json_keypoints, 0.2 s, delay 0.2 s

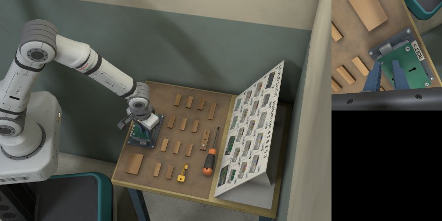R 506 -7 65, -1 0 -100, -72 69 0, 20. Base. Camera 645 -918 1544, -4 56 -83, 100 -6 -8
{"arm": {"points": [506.5, -7.1, 185.3, 519.9, -20.9, 65.2, 491.5, 6.5, 65.4]}, "base": [0.0, 0.0, 0.000]}

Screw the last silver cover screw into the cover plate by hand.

{"arm": {"points": [559.5, -21.2, 183.1, 578.7, -18.5, 63.0, 539.5, -23.2, 63.1]}}
